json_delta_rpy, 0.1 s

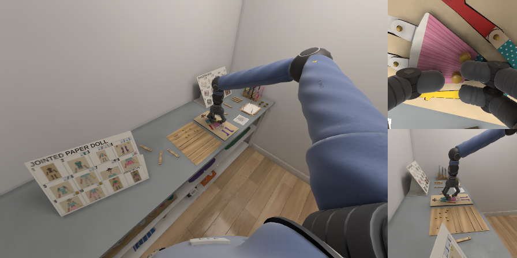R 900 -391 25, 12 -12 -98, 71 71 0, 15, tips 0 -20 159, 15 17 159, -15 18 160. Base. Camera 137 -24 733, 70 -16 -69, -22 -97 0

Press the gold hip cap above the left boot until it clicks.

{"arm": {"position": {"x": -0.4, "y": -0.5, "z": 4.8}, "grip": 0.11, "index": {"index_x": 0.0, "index_y": 1.4, "index_z": 1.4}}}
